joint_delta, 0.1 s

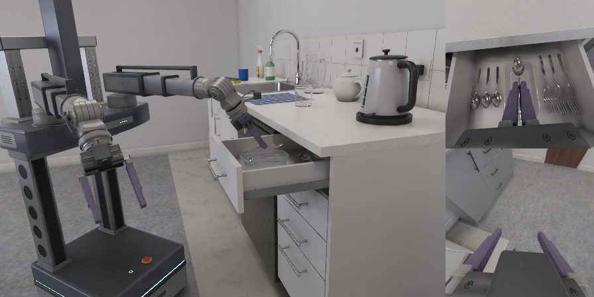R joints 24 102 102 0 -46 6, 756 -479 124, 64 -28 -72, -47 -88 -7, 80. L joints -13 114 140 -30 -73 -118, 783 117 98, 40 39 -83, 70 -71 0, 5. Torso joints 574. Camera 1278 -881 428, -53 80 -29, 84 54 -6

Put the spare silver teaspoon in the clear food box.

R499500500499499501500 L497499499489503506495 T472
